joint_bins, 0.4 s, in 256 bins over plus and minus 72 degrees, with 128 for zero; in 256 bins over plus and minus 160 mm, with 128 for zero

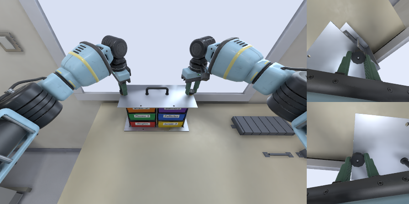R joints 107 21 -84 58 86 -95 -161, 622 -185 213, -2 -1 -100, -31 95 0, 31. L joints 99 14 -67 56 70 -103 160, 624 146 215, 0 1 -100, 85 53 0, 31. Torso joints 470. Base. Head 0 44. Camera 154 1 593, 72 0 -70, 0 -100 0

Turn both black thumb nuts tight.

126 128 131 128 125 127 185 0 129 128 126 127 130 129 72 0 128 128 128 128 128 128
